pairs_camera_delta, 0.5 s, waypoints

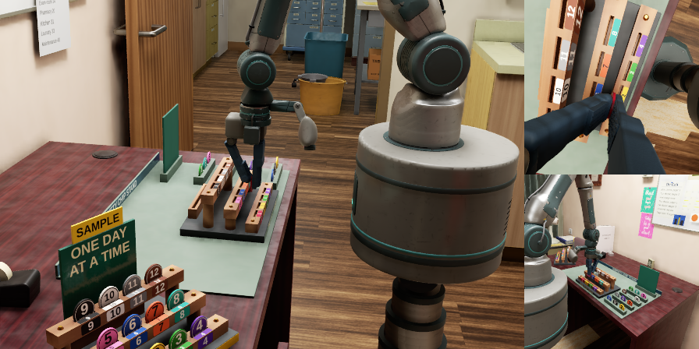R -21 15 1446, -3 93 35, 99 8 -12, 2. Base. Camera 616, 3 -94 -35

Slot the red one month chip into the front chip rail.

position x=+10 y=+40 z=-33 rotation rx=-0.6 ry=+0.0 rz=-0.1 grip=-2 | base forward=+0 left=+0 turn_left=+0.0
